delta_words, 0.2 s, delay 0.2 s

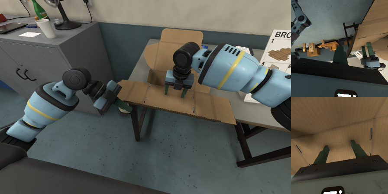R 144 397 363, 1 100 6, 97 0 -25, 70. L -69 369 252, 74 65 -15, 46 -33 83, 0. Base. Head 11 49. Camera 1212, 0 76 65, 100 0 0

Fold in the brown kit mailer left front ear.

R down 9 near 1 tipaway 0 open 1 L left 23 down 7 away 14 tipnear 14 ccw 6 tipright 3 open 1 B500500500
